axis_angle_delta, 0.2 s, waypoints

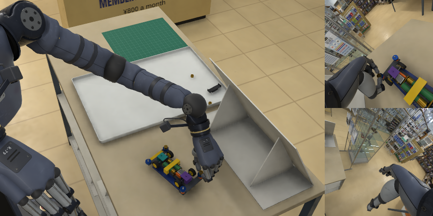R 473 -189 468, 0 0 -100, 100 0 0, 96, tips 15 -12 123, 21 106 124, 4 106 125, -13 107 122, -28 104 102. L 604 265 44, 0 0 -100, -75 66 0, 5, tips 19 -32 106, 18 -61 108, 6 -44 73, -10 -42 64, -22 -40 59. Base. Camera 789 -417 1010, -30 65 -70, 91 42 0

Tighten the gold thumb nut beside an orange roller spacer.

right position: 0.0 0.0 0.0; thumb: 0.0 0.0 0.0
left position: 0.0 0.0 0.1; gripper: 0.0; thumb: 0.1 -0.9 -0.3; index: 0.2 1.1 -0.4; middle: 0.0 0.0 -0.1; ring: 0.0 0.0 -0.1; little: 0.0 0.0 -0.1
base: 0.1 0.0 0.0
